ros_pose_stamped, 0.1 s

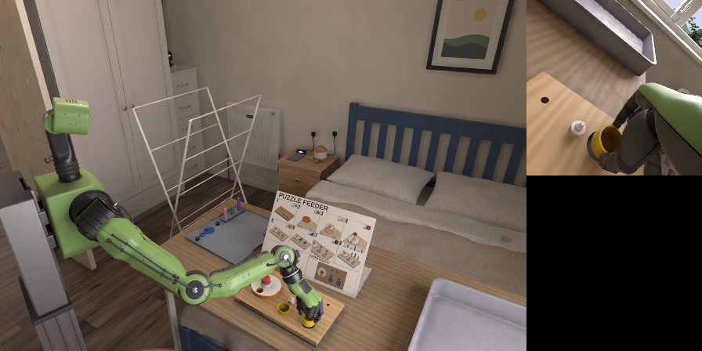R 528 -584 62, -5 -1 -100, 21 -98 0, 24, tips 15 20 124, 15 73 125, 7 45 63, -10 43 56. Base. Camera -125 -1170 995, 57 70 -44, 77 -64 -2
pose: {position: {x: 0.5283, y: -0.5842, z: 0.0619}, orientation: {x: 0.994, y: 0.105, z: -0.026, w: 0.003}}
gripper: {position: 0.0245}
thumb: {thumb_x: 0.0150, thumb_y: 0.0196, thumb_z: 0.1243}
index: {index_x: 0.0147, index_y: 0.0733, index_z: 0.1252}
middle: {middle_x: 0.0067, middle_y: 0.0448, middle_z: 0.0630}
ring: {ring_x: -0.0098, ring_y: 0.0426, ring_z: 0.0559}
base: {forward: 0.0000, left: 0.0000, turn_left: 0.000}

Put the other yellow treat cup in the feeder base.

pose: {position: {x: 0.5288, y: -0.5836, z: 0.0605}, orientation: {x: 0.995, y: 0.098, z: -0.025, w: 0.000}}
gripper: {position: 0.0094}
thumb: {thumb_x: 0.0154, thumb_y: 0.0314, thumb_z: 0.1223}
index: {index_x: 0.0160, index_y: 0.0616, index_z: 0.1232}
ring: {ring_x: -0.0098, ring_y: 0.0426, ring_z: 0.0558}
base: {forward: 0.0001, left: 0.0000, turn_left: 0.000}
